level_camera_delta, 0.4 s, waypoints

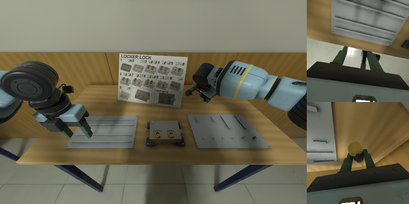R 303 367 474, 42 86 30, -47 -8 88, 33. L -260 317 204, 0 100 0, 100 0 0, 60. Base. Head 0 40. Camera 443, 0 64 77, 100 0 0

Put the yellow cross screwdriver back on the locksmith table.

R501503502500500500467 L502501502500500500500 B564451504 E500500
